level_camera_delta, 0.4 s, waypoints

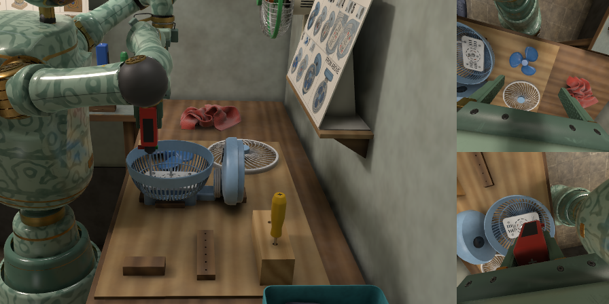R -185 457 1121, 0 100 -1, -100 0 -5, 42. L -183 390 1421, 0 100 0, -6 0 100, 110. Base. Camera 700, 2 43 90, 100 -4 0

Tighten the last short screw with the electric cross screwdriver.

R500506501501500500490 L500500500500500500500 B500500500
